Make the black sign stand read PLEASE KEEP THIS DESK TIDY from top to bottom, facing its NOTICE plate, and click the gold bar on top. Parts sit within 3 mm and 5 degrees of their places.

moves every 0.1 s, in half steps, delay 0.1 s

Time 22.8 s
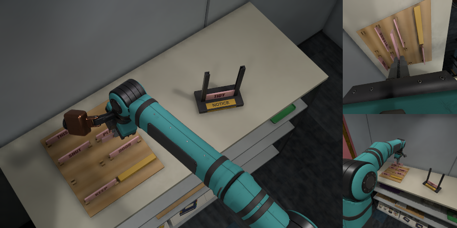C562 R463813400477597501549513414004

R619432577510514505500
R621434579507514504500
R624440579506512503500
R625444580504512502500
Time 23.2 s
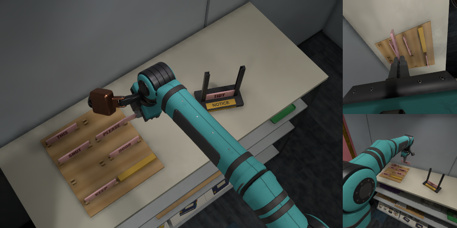C562 R481803413474596508543519412004

R626450579503514500500
R629456579500514500500
R629462579496514498500
R632472579492512497500
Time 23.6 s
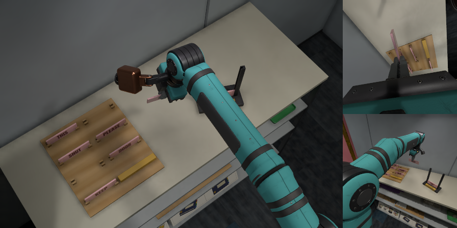C562 R499795425473596511536520409004

R632478579490512495500
R633486578486512494500
R633492578483514494500
R628498575482512492500
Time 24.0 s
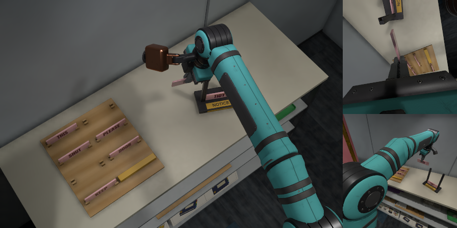C562 R519792438475597508531516406004

R620502569482512492500
R606506560482510492500
R590508549485510492500
R571516538489506494500
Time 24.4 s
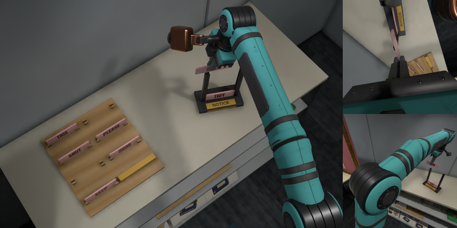C562 R537792450479598500525506403004

R550520527493504496500
R531522515
R514518506
R506512500
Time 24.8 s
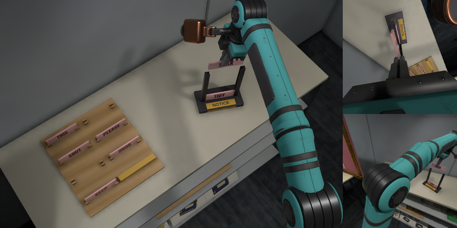C562 R546795455481598496522500402004

hold
R500500497
hold
hold
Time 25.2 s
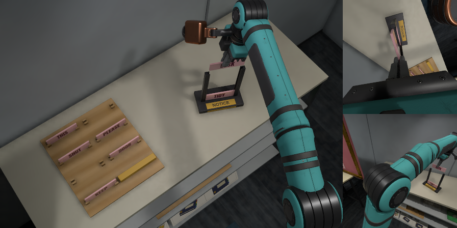C562 R547797456481598496522500402004

hold
hold
R497496494
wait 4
R499510496
R499520496
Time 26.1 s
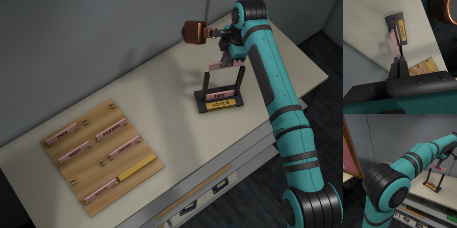C562 R547797455481598496522500402004

R499526496
R500526497
R500532497
R500544497
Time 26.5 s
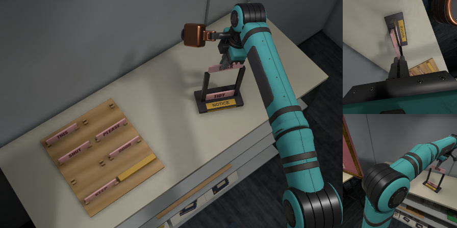C562 R546800455481598496522500402004

R500566497
R500584497
R500598497
R500604497
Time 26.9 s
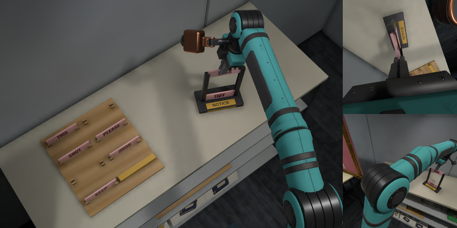C562 R546809455481598496522500402004

R500606497
R500604497
R500594497
R500580497
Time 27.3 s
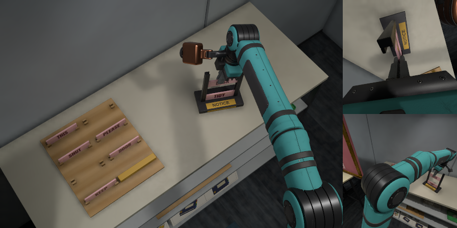C562 R546825455481598495522500402004

R500558497
R500540497500500500526
R500522497
R500510497
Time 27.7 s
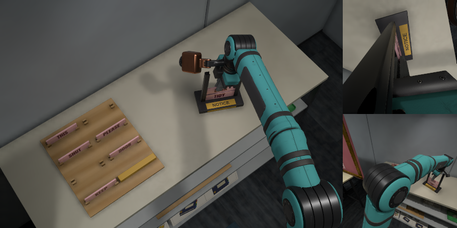C562 R546836455481598496522500402012

hold
hold
hold
R500476497
R500450497
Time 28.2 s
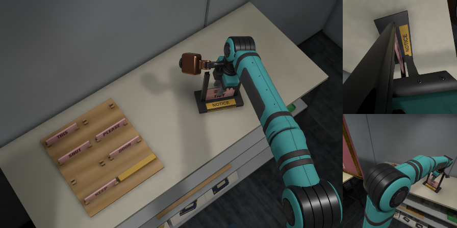C562 R546838455481598495522500402030

R500412497
R500382497
R500360497
R500352497
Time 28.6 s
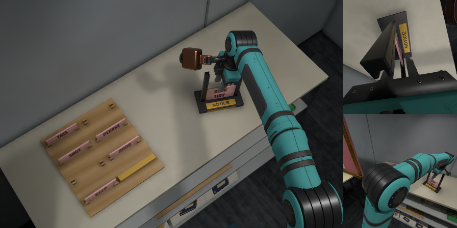C562 R546829455481598496522500402030

R496358496
R489372494501500501500
R462394486506498503500
R431416480507494504500
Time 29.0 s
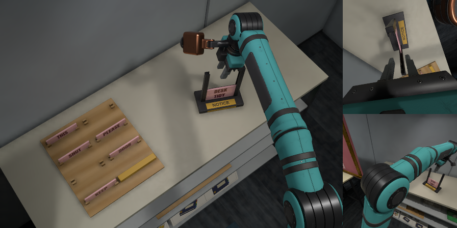C562 R546808455481598496522500402030

R398442470511492506500
R372464464514490509500
R355480460515490510500
R348488459517490512500
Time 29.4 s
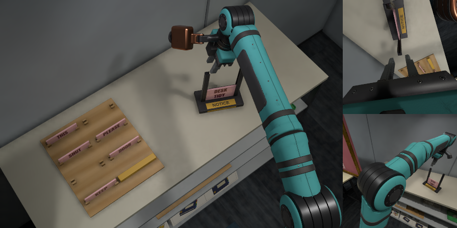C562 R534797452479598500525505403030

R347494457515490510500
R347498457514488509500
R349506456511488509500
R349514456508488509500
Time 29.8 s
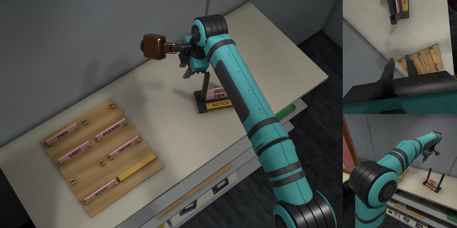C562 R511796446474596506530514406030

R350524457505488509500
R351532456501488507500
R353538454500486506500
R356544455496486504500
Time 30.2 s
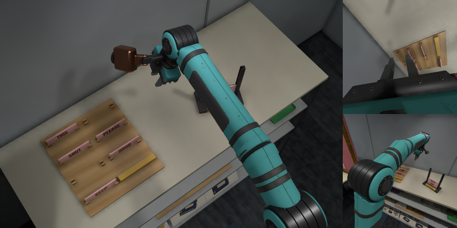C562 R489799439470595508535518408030

R356550455494486503500
R358554455491486503500
R360560456491486503500
R363562453490484501500
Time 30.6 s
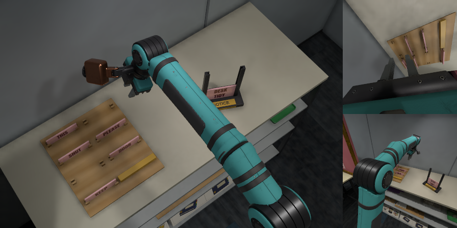C562 R467806432469595503541516410030

R364564455490484501500
R366566453487484501500
R367568455486486500500
R368570456486486500500
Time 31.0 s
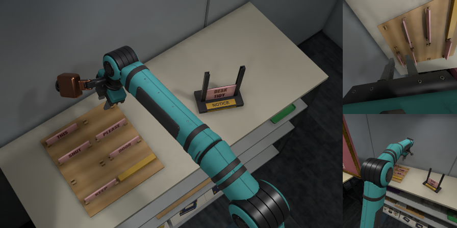C562 R447816425469595496549512413030

R368570456486486500500
R370570458487486501500
R375570458486484500500
R382570460486486500500
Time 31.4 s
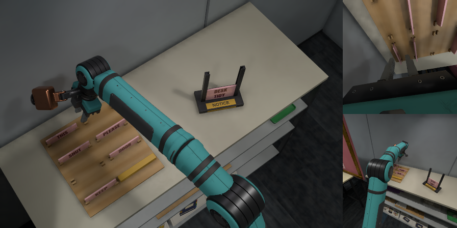C562 R427827419470595487555505417030

R401566467489488500500
R419558472
R445544480
R466530488
